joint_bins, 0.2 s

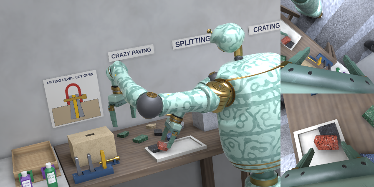R joints 85 14 -101 96 -146 67 21, 498 59 849, 35 34 -87, 81 -58 10, 89. L joints 130 76 -101 106 154 -136 82, 416 422 1107, 0 0 -100, 0 100 0, 110. Torso joints 299. Base. Camera -686 1527 1608, 65 -72 -25, -76 -64 -14

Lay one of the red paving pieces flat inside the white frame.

124 126 128 122 127 124 128 207 128 128 128 128 128 128 128 255 128 128 128 128
